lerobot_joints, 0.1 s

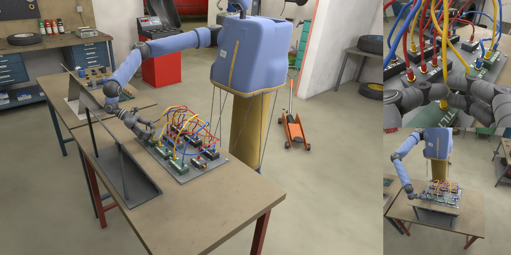R joints 86 11 -102 57 -61 64 108, 826 160 84, -55 69 -47, 78 62 1, 0, tips 0 -10 159, 15 8 161, -15 10 161. Torso joints 697. Base. Camera 1379 1229 830, -52 -69 -51, -80 60 1
{"j1.pos": 85.9, "j2.pos": 11.2, "j3.pos": -101.7, "j4.pos": 56.9, "j5.pos": -60.8, "j6.pos": 63.8, "j7.pos": 107.9, "grip.pos": 0, "thumb_x.pos": 0.0, "thumb_y.pos": -9.8, "thumb_z.pos": 159.1, "index_x.pos": 15.2, "index_y.pos": 7.8, "index_z.pos": 160.8, "middle_x.pos": -15.2, "middle_y.pos": 10.2, "middle_z.pos": 161.2, "t1.pos": 696.9, "forward.pos": 0.0, "left.pos": 0.0, "turn_left.pos": 0.0}

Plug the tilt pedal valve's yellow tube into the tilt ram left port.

{"j1.pos": 85.3, "j2.pos": 11.0, "j3.pos": -102.3, "j4.pos": 56.3, "j5.pos": -60.7, "j6.pos": 64.0, "j7.pos": 107.5, "grip.pos": 0, "thumb_x.pos": 0.0, "thumb_y.pos": 10.1, "thumb_z.pos": 144.3, "index_x.pos": 15.2, "index_y.pos": -12.2, "index_z.pos": 148.8, "middle_x.pos": -15.2, "middle_y.pos": -7.6, "middle_z.pos": 149.6, "t1.pos": 696.2, "forward.pos": 0.1, "left.pos": 0.1, "turn_left.pos": 0.0}
